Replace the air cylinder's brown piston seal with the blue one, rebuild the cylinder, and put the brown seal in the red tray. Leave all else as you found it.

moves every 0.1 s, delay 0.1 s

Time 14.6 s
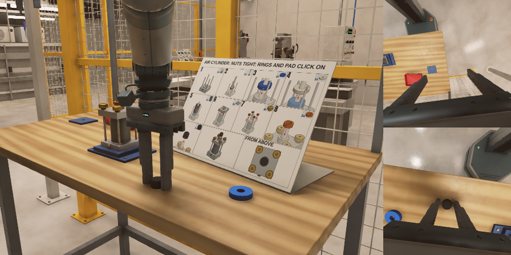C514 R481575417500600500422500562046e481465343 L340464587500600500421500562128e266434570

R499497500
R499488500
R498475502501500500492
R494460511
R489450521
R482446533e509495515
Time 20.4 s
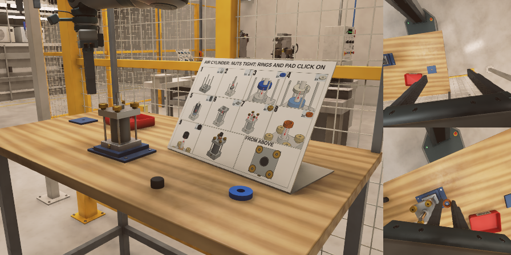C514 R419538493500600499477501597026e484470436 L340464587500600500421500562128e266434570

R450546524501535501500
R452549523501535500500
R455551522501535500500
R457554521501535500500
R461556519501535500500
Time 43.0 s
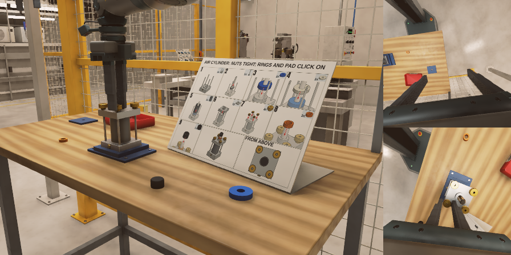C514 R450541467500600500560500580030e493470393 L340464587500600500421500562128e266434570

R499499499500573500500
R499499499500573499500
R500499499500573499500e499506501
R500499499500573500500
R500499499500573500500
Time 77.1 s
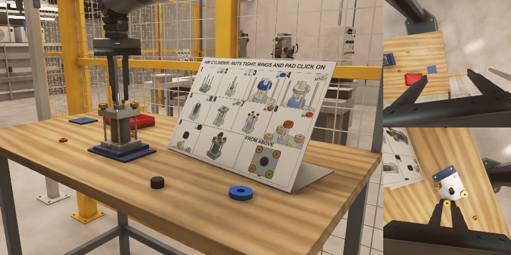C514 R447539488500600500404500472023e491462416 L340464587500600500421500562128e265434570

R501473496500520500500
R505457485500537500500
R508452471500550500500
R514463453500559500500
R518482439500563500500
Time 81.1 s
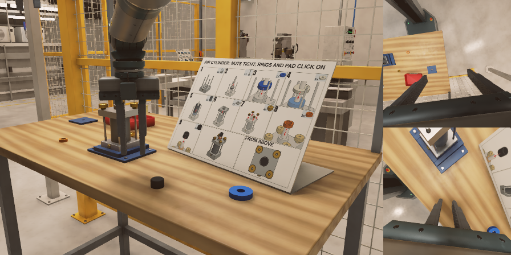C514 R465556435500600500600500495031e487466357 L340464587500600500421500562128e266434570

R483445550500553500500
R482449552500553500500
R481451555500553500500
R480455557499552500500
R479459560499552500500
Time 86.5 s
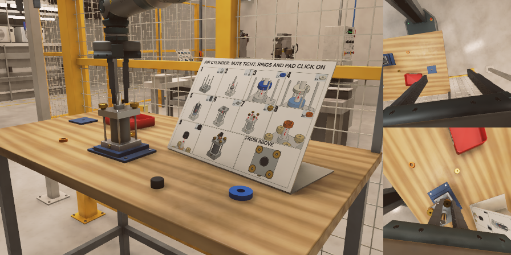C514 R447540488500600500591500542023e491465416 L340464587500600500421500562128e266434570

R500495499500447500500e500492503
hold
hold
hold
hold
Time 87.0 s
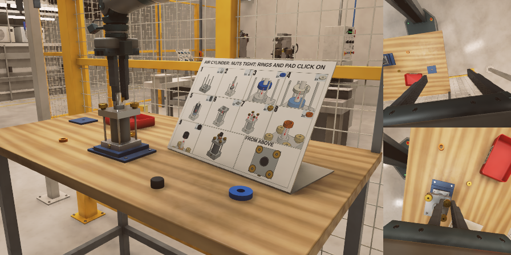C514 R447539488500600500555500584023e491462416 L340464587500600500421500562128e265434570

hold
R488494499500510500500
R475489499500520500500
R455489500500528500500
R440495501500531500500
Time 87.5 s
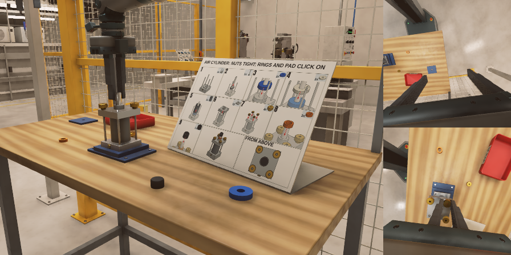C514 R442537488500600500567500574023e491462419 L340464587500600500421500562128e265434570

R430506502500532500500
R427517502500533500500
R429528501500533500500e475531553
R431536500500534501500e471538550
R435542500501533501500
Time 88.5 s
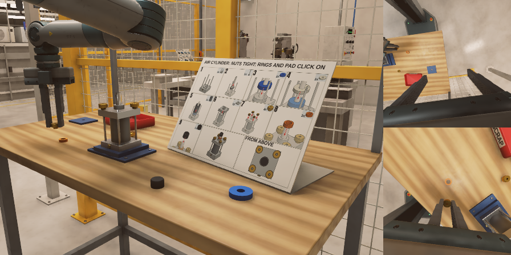C514 R391565490500600499600500492023e468493452 L340464587500600500421500562128e266434570

R482539499501519500500
R492528498501511500500
R497516499
hold
hold
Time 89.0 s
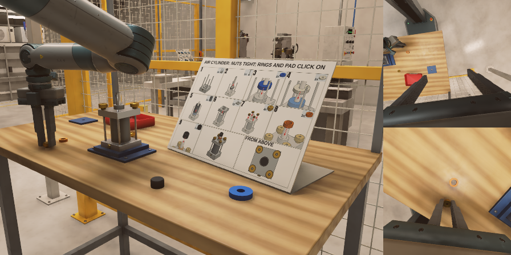C514 R388574490500600500598500479023e463502451 L340464587500600500421500562128e266434570

hold
hold
R500502499500500500514
R500502499500500500513
hold
hold
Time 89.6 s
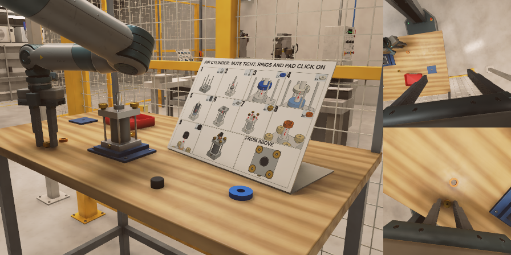C514 R388575490500600500598500478036e463503451 L340464587500600500421500562128e266434570

R500492498500501500500e504493501
R501480498500503500500
R507465497500512500495
R517451494500525500500
R530443491501538500500
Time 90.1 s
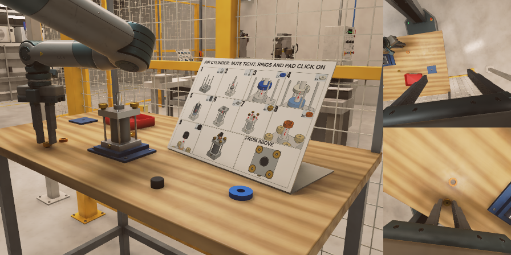C514 R389569490500600500596500472031e465499452 L340464587500600500421500562128e266434570

R540441487501545500500e531474473
R547443484500548500500e534472466
R553446483500549500500e535471460
R557451482499550500500e534471455
R560456481499550500500
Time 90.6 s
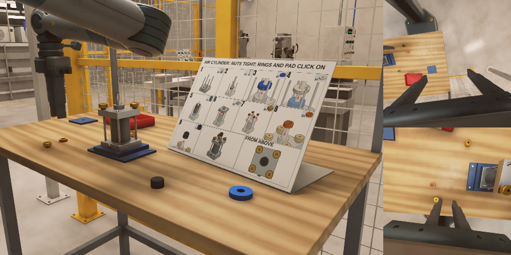C514 R407545485500600501558501419031e478488438 L340464587500600500421500562128e266434570

R564464480499550500500
R567473479500550500500
R564485480500549500500
R555498482499549499500
R539505487499541499500
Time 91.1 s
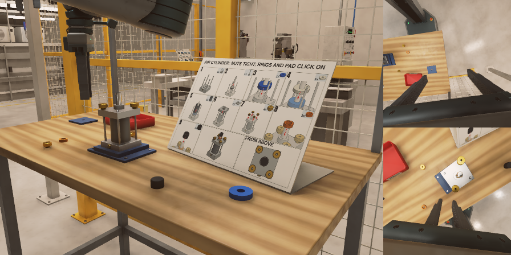C514 R430535478499600501502501400031e488481415 L340464587500600500421500562128e265434570

R522505492499527499500
R510503496
hold
hold
R500499499
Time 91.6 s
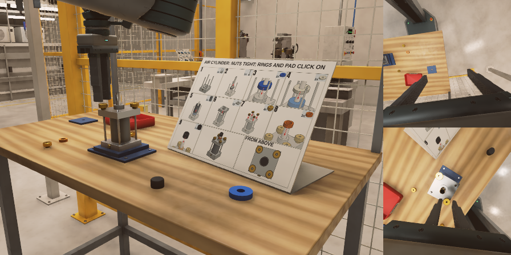C514 R438537476500600500472500404031e489482410 L340464587500600500421500562128e266434570

hold
R500502499501505500500
R499509499501512500500
R499514499500517500500e498507499
R499515499500515500500
R500511499500510500500
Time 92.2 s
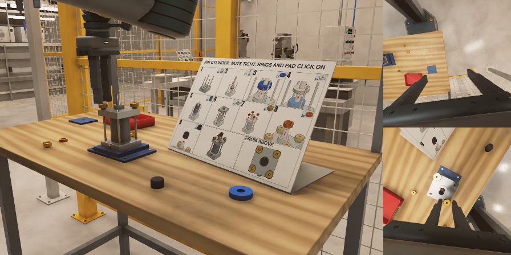C514 R438540476500600500459500409031e489483409 L340464587500600500421500562128e266434570

R500506499
hold
hold
hold
R500500499500500500469
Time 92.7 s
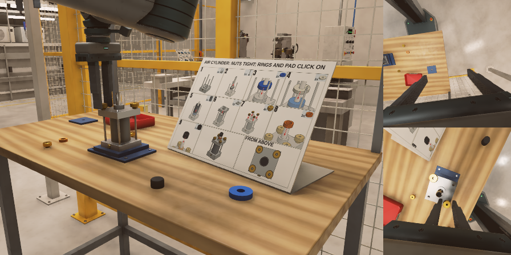C514 R438542476500600500455500411031e489484409 L340464587500600500421500562128e266434570

hold
hold
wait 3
R499499499500478500500
R499499499500455500500
R499499499500436500500
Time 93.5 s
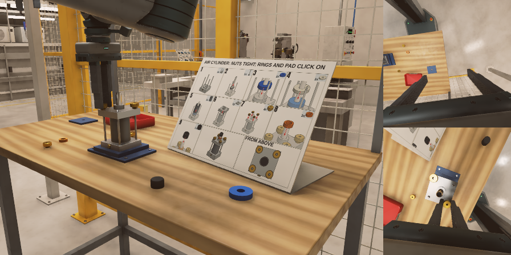C514 R438542476500600500463500407023e489484409 L340464587500600500421500562128e266434570

R499499499500429500500
R499499498500427500500e504488500
R499499498500426500500
R499499498500425500500
R499499498500425500500
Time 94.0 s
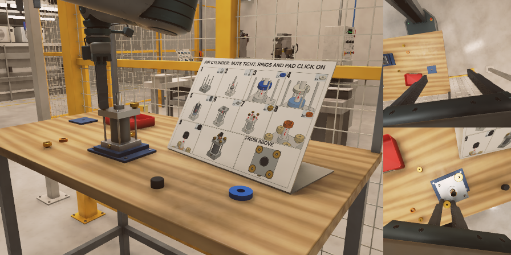C514 R438542476500600500554500416023e490480410 L340464587500600500421500562128e265434570

R500499498500425500500e503488501
R500499497500425500500
R500499497500426500500
R500499497500426500500
R500499497500426500500
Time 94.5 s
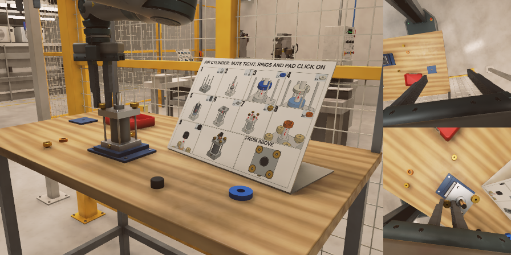C514 R437542477500600500599500510023e491476410 L340464587500600500421500561128e265434570

R501499497500425500500e502488501
R501499497500425500500
R501499497499425500500
R501500498499426500500
R501500498499426500500
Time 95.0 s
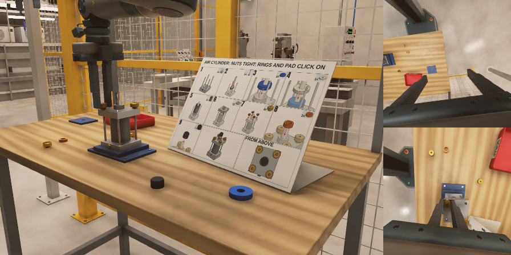C514 R437542476500600501554499584023e491472410 L340464587500600500421500562128e265434570

R501499498500426500500e501489503
R502499498500426500500
R502499498500425500500
R502499498500425499500
R502499498500425499500e500490505
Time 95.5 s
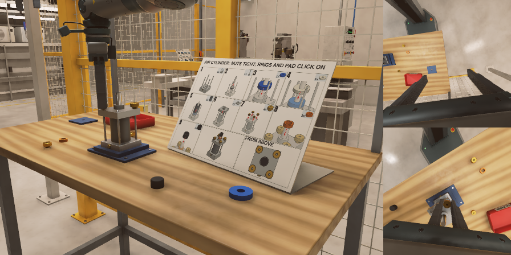C514 R437542476499600500458499591023e492468411 L340464587500600500421500562128e266434570

R502499499500426499500
R501499499500426499500
R501499499500426500500
R501499499501425500500e500490503
R501499499501433500515
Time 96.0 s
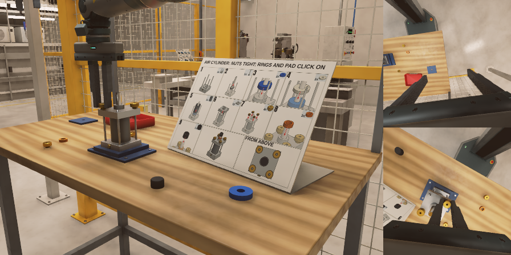C514 R437542476500600500400500504023e492465412 L340464587500600500421500562128e266434570

R501499499501470500506
R500499499500513500500
R500500500500549499500
R500500499500566500500e499507500
R500500499500572500500
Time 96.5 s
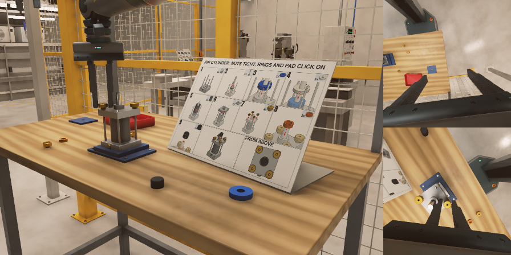C514 R438542476500600500400500502029e492465412 L340464587500600500421500562128e266434570

R500499499500574500500
R499499499500574500500
R499499499500575500500
R500500499500574500500e499508499
R500499499500575500500
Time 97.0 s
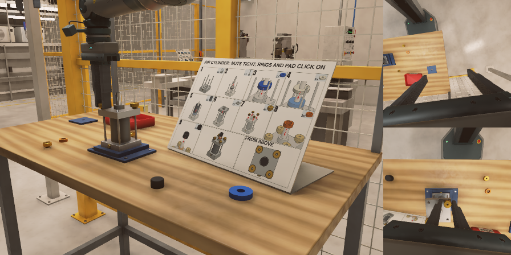C514 R438542476500600500447500585029e492469411 L340464587500600500421500562128e266434570

R500500499500574500500
R499499499500575500500
R500499499500574499500
R499499499500574500500e498509500
R500499499500574500500
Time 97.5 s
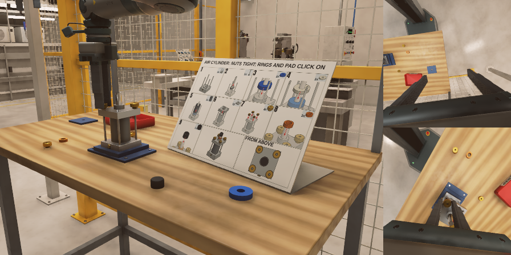C514 R438542476500600500543500590029e491472410 L340464587500600500421500562128e266434570

R499500499500575500500
R500500498500575500500
R499500498500575499500e499508500
R500499499500574499500
R500499499500574499500
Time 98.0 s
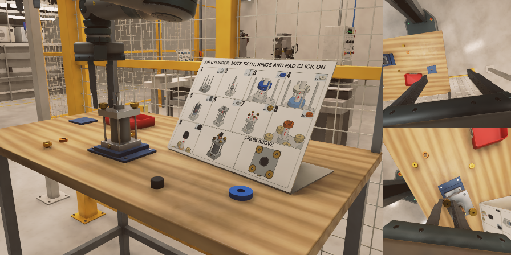C514 R438542476500600500599500512029e491475410 L340464587500600500421500562128e265434570

R500499499500574500500
R500499499500575500500
R500500499500575500500
R500499499500574499500e498510500
R499500499500574499500
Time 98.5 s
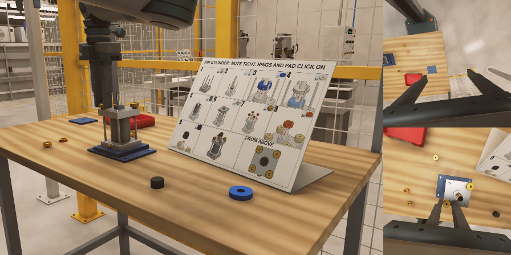C514 R438542476500600500564500423029e490480409 L340464587500600500421500562128e265434570

R499499499500574499500
R499500499500575500500e497510500
R500499498500571500500
R500499498500552500500
R500499499500530500500
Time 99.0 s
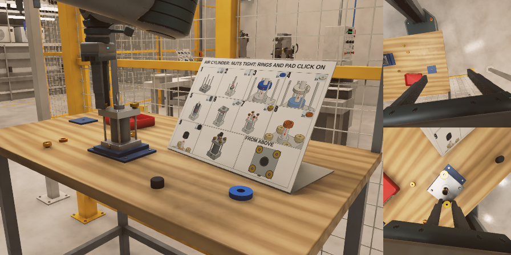C514 R438542476500600500472500404029e489484409 L340464587500600500421500562128e265434570

hold
R500499499500504500500
hold
hold
R500500499500478500471
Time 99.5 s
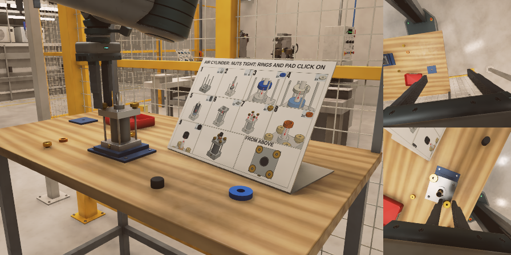C514 R438542476500600500455500411029e489484409 L340464587500600500421500562128e265434570

R500500499500456500500
R500499499500436500500
R499499499500429500500e504487502
R499499498500426500500
R499499498500426500500
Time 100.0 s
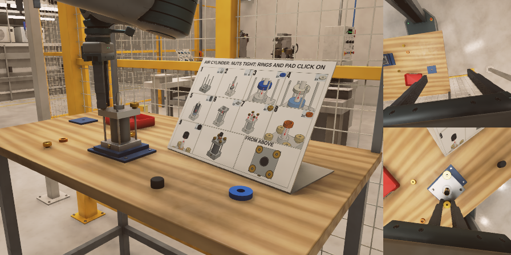C514 R438542476500600500517500401023e489481409 L340464587500600500421500562128e265434570

R499499498500426500500
R499499497500426500500
R499499497500425500500e503489501
R500499497500425500500
R500499497500425500500
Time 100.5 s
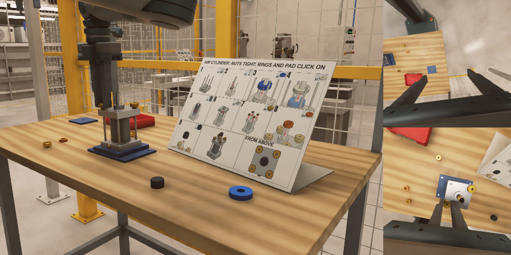C514 R437542477500600500592500461023e490477410 L340464587500600500421500562128e265434570

R500499497500426500500
R500499497499426500500e502490502
R501499497499426500500
R501500497499425500500
R501499497499425500500e502487503
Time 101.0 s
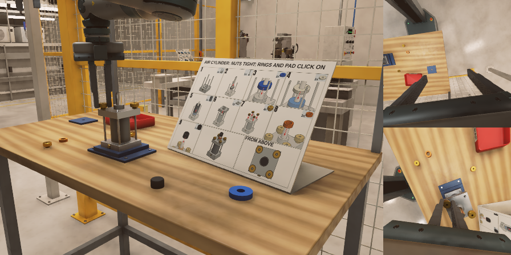C514 R437542477500600501583500556023e491473410 L340464587500600500421500562128e265434570

R502500497500425500500
R502499497500426500500
R502500497500426500500
R502500498500426499500
R502500498500425499500
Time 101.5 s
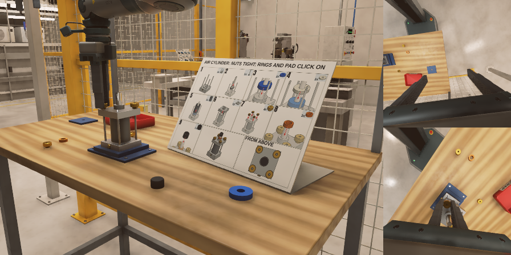C514 R437542476499600501497499600023e492469410 L340464587500600500421500562128e265434570

R502500499500425499500e501490504
R502499499500426499500
R502499499500426499500
R502499499500426499500
R502499499500425500500e501489503
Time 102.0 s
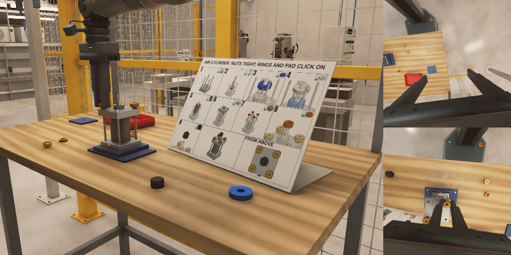C514 R437542476499600500414500551023e492466411 L340464587500600500421500562128e266434570

R501499500500425500500
R501499500501433500514
R501499500501470500507
R500499500501513500500
R500500499500549500500e499506500
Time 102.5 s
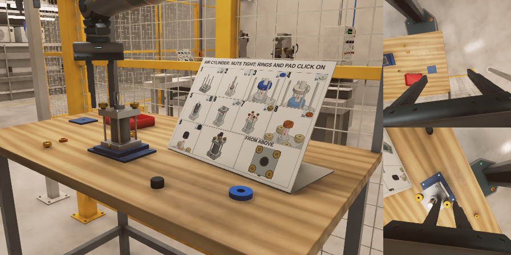C514 R438541476500600500403500475030e492464411 L340464587500600500421500562128e266434570

R499500499500566500500
R500500498500572500500
R500499499500574500500e499508499
R500499499500574500500
R500499499500575500500
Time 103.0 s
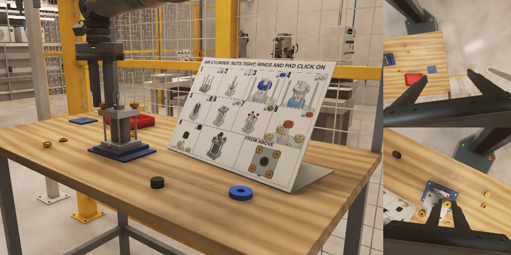C514 R438542476500600500418499557030e492467411 L340464587500600500421500562128e265434570

R499499499500574500500
R499499499500575500500e499508500
R499500499500574500500
R500499499500575500500
R500500499500574500500
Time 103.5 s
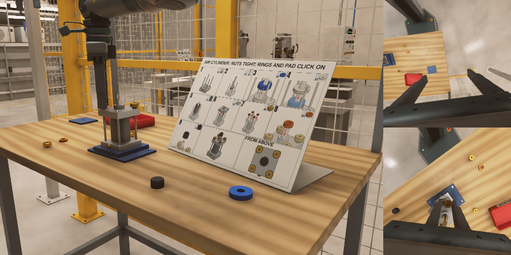C514 R438541476500600500514500599030e492470410 L340464587500600500421500562128e265434570

R500500499500575500500e498509500
R500500499500574500500
R500499499500574500500
R499499499500574500500
R499499499500575500500e498510500
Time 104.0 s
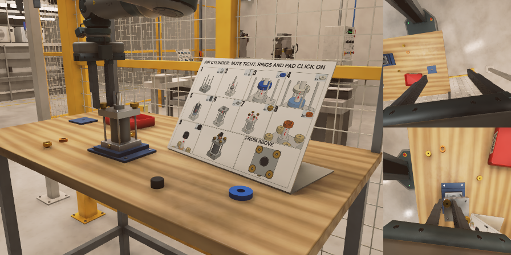C514 R438542476500600500586500551030e491474410 L340464587500600500421500562128e265434570

R499499498500575500500
R500500498500575499500
R500499499500574499500
R500500499500574500500e498508500
R500499499500574500500
